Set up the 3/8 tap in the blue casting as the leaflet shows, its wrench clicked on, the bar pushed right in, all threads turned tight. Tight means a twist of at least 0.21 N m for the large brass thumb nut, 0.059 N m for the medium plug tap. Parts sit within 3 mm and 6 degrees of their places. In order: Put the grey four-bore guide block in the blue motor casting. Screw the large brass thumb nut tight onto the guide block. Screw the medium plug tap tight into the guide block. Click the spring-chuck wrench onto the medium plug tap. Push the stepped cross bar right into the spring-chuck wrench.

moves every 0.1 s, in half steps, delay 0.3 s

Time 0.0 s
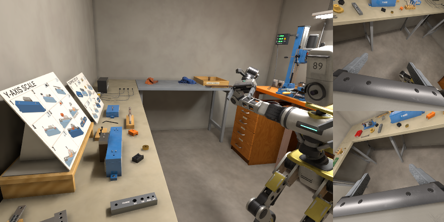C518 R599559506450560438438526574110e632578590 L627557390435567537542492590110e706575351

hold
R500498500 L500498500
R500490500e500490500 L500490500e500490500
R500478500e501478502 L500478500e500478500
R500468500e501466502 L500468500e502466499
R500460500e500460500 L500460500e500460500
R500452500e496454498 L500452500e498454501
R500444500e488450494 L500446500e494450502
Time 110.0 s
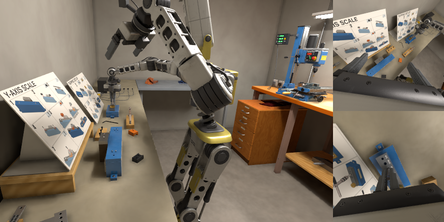C518 R404597590500600500599500486008e474526600 L460505425445567550562492578110e528523369

hold
R498500501500528500500
R498502501500558500500
R498502501500568500500
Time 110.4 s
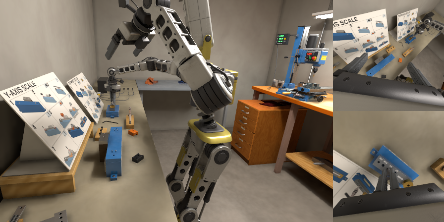C518 R404597590500600500590500456008e474526599 L460505425445567550562492578110e528523369

R498502501500564500500e500494497
R497502500500540500500
R497502500500514500500
hold
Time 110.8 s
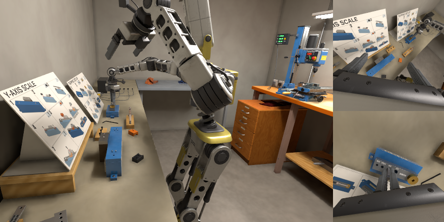C518 R404597590500600500570500428008e474526599 L460505425445567550562492578110e528523369

hold
R500500500
hold
hold
hold
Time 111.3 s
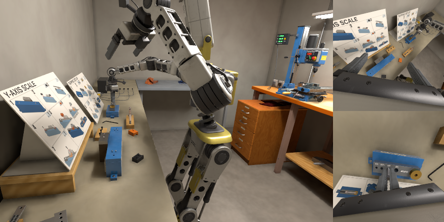C518 R404597590500600500556500417008e474525599 L460505425445567550562492578110e528523369

R497500500500478500511
R497500500500454500500
R500502500500428500500
R500500500500408500500
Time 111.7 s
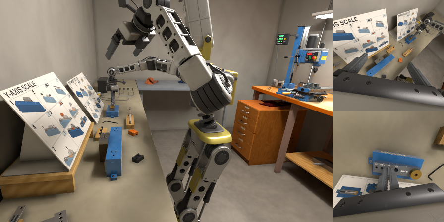C518 R404597590500600500557500418010e474525599 L460505425445567550562492578110e528523369

R500500500500398500500
R500500500500396500500
R500500500501398502500
R501500502500402503500
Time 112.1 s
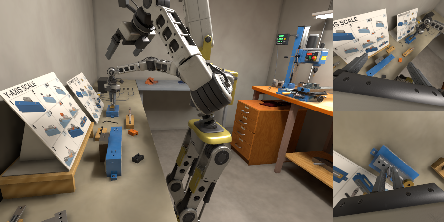C518 R404597590500600500593500464019e474526599 L460505425445567550562492578110e528523369

R500500500500418500500
R500500500500444500481e498496497
R500500500500488500500
R500500500500530500500
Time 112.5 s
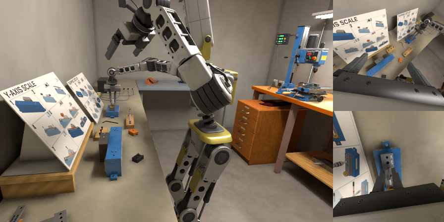C518 R404597590499600500593501538019e474527600 L460505425445567550562492578110e528523369

R500500500500564500500
R500500500500584500500
R500500500500590500500
R500500500500588500500
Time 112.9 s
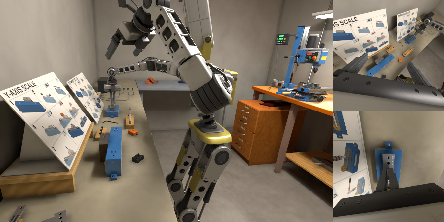C518 R404597590500600500593500537008e474526599 L460505425445567550562492578110e527523369

R498500501500572500500
R498500501498552501500
R498500501498530501500
hold
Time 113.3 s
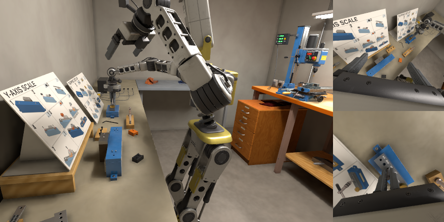C518 R404597590500600500596500473009e474526599 L460505425445567550562492578110e527523369

hold
R498500501500500500513
hold
hold
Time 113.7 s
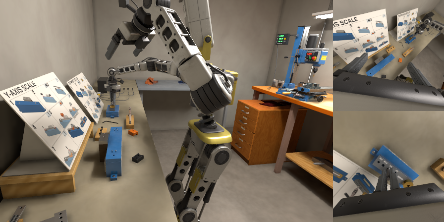C518 R404597590500600499590500456009e474527600 L460505425445567550562492578110e527523369

hold
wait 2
R500470500
R502440499500498500508e506474505
R508440491501494502500
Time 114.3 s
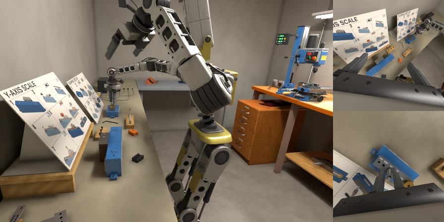C518 R404597590500600499590500456022e474527599 L460505425445567550562492578110e527523369

R517454482503482500500
R525470476506450505500
R531480471510418510500
R534488469513404510500
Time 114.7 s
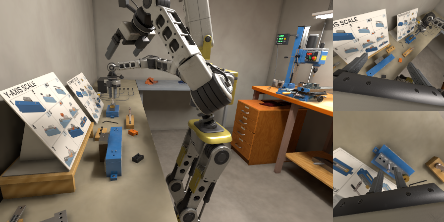C518 R405587589499600500591501458030e476523601 L460505425445567550562492578110e528523369

R530494470516398511500
R526498472517396509500
R525500473520396507500
R523502475524398505500
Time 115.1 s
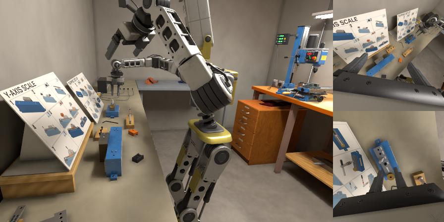C518 R411582583492600505599507511030e483522606 L460505425445567550562492578110e528523369

R525502476524398502500e520498510
R525502476524398499500
R523502477525398496500
R525504476525400491500
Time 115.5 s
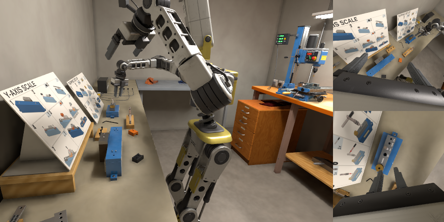C518 R417582577480598510561505579030e488524610 L460505425445567550562492578110e528523369

R525504476527400489500
R526502478527400486500
R527504476528400484500
R527504476529400482500e490490493
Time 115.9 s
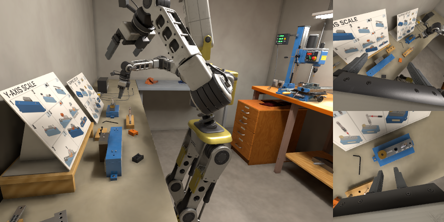C518 R422583572475596510487486598030e491524612 L460505425445567550562492578110e527523369

R527504476531400481500e485486491
R529502475530402480500
R532504476531402478500
R532506473531402478500
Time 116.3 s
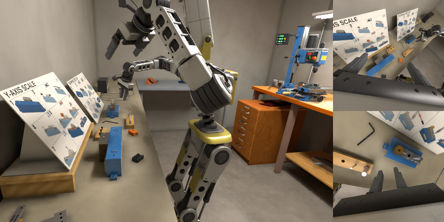C518 R428583567478597513422474557030e490523611 L460505425445567550562492578110e528523369

R532508470530404480500
R532512473527416482500e481488485
R527516476519434485500
R515522486511462491500
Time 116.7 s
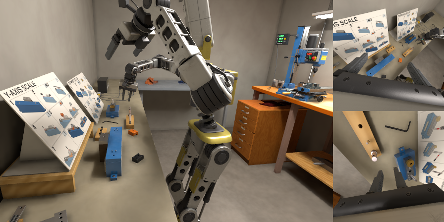C518 R435584561480596521403484481030e486521609 L460505425445567550562492578110e528523369

R505530496505486496500
R501522502
hold
hold
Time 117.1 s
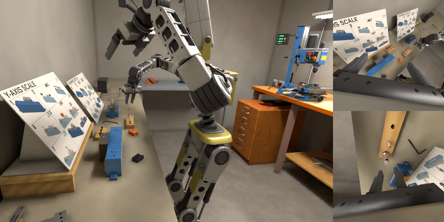C518 R440588556479594525424500436030e482520606 L460505425445567550562492578110e527523369

hold
R500520500498498501500
R500542500
R500546500497500500500
